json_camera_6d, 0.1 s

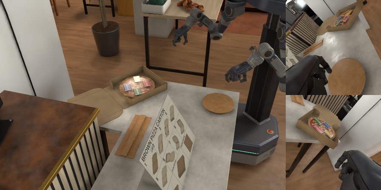R 257 -349 1998, -3 82 58, -90 22 -37, 38, tips 15 11 114, 15 83 114, 6 43 74, -10 41 66, -22 39 59. L 522 -74 1627, -4 82 57, 100 2 4, 38, tips 15 -10 113, 15 -83 114, 6 -44 74, -10 -40 66, -21 -39 59. Base. Camera 1121, -5 -78 -62
{"right": {"position": [0.257, -0.349, 1.998], "rotation": [0.429, 0.531, -0.731, -0.903, 0.223, -0.367], "gripper": 0.038, "thumb": [0.015, 0.011, 0.114], "index": [0.015, 0.083, 0.114], "middle": [0.006, 0.043, 0.074], "ring": [-0.010, 0.041, 0.066], "little": [-0.022, 0.039, 0.059]}, "left": {"position": [0.522, -0.074, 1.627], "rotation": [-0.023, -0.573, 0.819, 0.999, 0.016, 0.039], "gripper": 0.038, "thumb": [0.015, -0.010, 0.113], "index": [0.015, -0.083, 0.114], "middle": [0.006, -0.044, 0.074], "ring": [-0.010, -0.040, 0.066], "little": [-0.021, -0.039, 0.059]}, "base": [0.000, 0.000, 0.000]}

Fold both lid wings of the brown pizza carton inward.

{"right": {"position": [0.258, -0.349, 1.997], "rotation": [0.429, 0.534, -0.729, -0.903, 0.222, -0.368], "gripper": 0.038, "thumb": [0.015, 0.011, 0.113], "index": [0.015, 0.083, 0.114], "middle": [0.006, 0.043, 0.074], "ring": [-0.010, 0.041, 0.066], "little": [-0.021, 0.039, 0.059]}, "left": {"position": [0.522, -0.074, 1.627], "rotation": [-0.023, -0.576, 0.817, 0.999, 0.017, 0.040], "gripper": 0.038, "thumb": [0.015, -0.011, 0.112], "index": [0.015, -0.083, 0.114], "middle": [0.006, -0.044, 0.074], "ring": [-0.010, -0.040, 0.066], "little": [-0.021, -0.039, 0.059]}, "base": [-0.002, -0.014, 0.003]}
